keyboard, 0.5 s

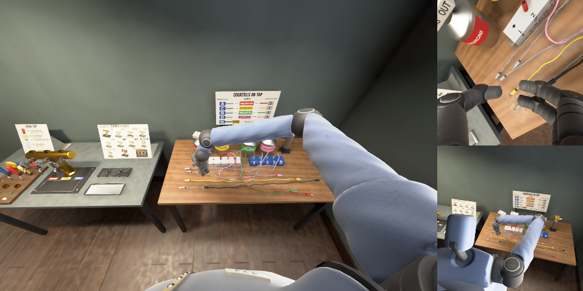R -141 789 612, -21 89 41, 60 45 -66, 28, tips 0 -26 159, 15 24 160, -15 25 160. Base. Camera 971, 0 70 72, 100 0 0

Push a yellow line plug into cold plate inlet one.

> a41 f38 s3 k11 e17 l3
